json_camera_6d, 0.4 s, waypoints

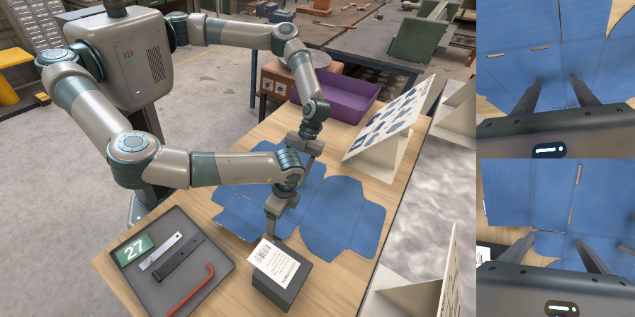R 130 193 761, 5 67 74, 55 -64 54, 101. L 198 73 888, -23 89 38, 83 39 -40, 70. Base. Camera 694, -1 -71 -70
{"right": {"position": [0.130, 0.193, 0.761], "rotation": [-0.831, -0.385, 0.402, 0.554, -0.636, 0.537], "gripper": 0.101}, "left": {"position": [0.198, 0.073, 0.888], "rotation": [0.505, -0.226, 0.833, 0.831, 0.386, -0.400], "gripper": 0.070}, "base": [0.000, 0.000, 0.000]}

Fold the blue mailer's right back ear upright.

{"right": {"position": [0.139, 0.150, 0.738], "rotation": [-0.834, -0.385, 0.395, 0.532, -0.749, 0.395], "gripper": 0.100}, "left": {"position": [0.197, 0.085, 0.899], "rotation": [0.506, -0.229, 0.832, 0.832, 0.385, -0.400], "gripper": 0.070}, "base": [0.000, 0.000, 0.000]}
